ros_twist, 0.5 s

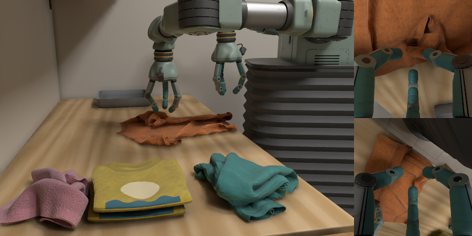R 297 71 119, -5 -2 -100, -36 93 0, 35, tips 0 -26 147, 22 13 147, -22 12 147. L 500 94 64, 1 -6 -100, 86 51 -2, 39, tips 0 27 146, 24 -14 146, -24 -13 147. Base. Camera 364 1134 289, 9 -97 -24, -100 -9 0

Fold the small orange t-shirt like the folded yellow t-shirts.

right_twist: {linear: {x: 0.000, y: 0.000, z: 0.000}, angular: {x: 0.00, y: 0.00, z: 0.00}}
right_gripper: {position: 0.035}
right_thumb: {thumb_x: 0.000, thumb_y: 0.000, thumb_z: 0.000}
right_index: {index_x: 0.000, index_y: 0.000, index_z: 0.000}
right_middle: {middle_x: 0.000, middle_y: 0.000, middle_z: 0.000}
left_twist: {linear: {x: -0.001, y: 0.000, z: -0.050}, angular: {x: 0.02, y: -0.01, z: 0.02}}
left_gripper: {position: 0.039}
left_thumb: {thumb_x: 0.000, thumb_y: 0.000, thumb_z: 0.000}
left_index: {index_x: 0.000, index_y: 0.000, index_z: 0.000}
left_middle: {middle_x: 0.000, middle_y: 0.000, middle_z: 0.000}
cmd_vel: {linear: {x: 0.000, y: 0.000}, angular: {z: 0.000}}
